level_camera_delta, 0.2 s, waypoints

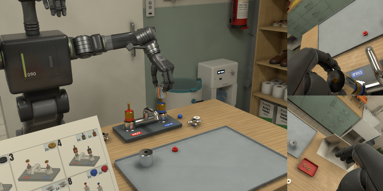R -283 62 1002, 0 100 0, 47 0 -88, 96, tips 15 -12 123, 21 106 124, 4 106 125, -13 107 122, -28 104 102. L 58 385 1149, 0 100 0, -67 0 74, 37, tips 15 -21 124, 24 -73 125, 6 -72 125, -10 -42 56, -22 -41 51. Camera 1402, -1 34 94, 100 4 0

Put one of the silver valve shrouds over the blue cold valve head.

R501500500 L500541501500501500486t502479495i499512497m500510497r500501501l501501501
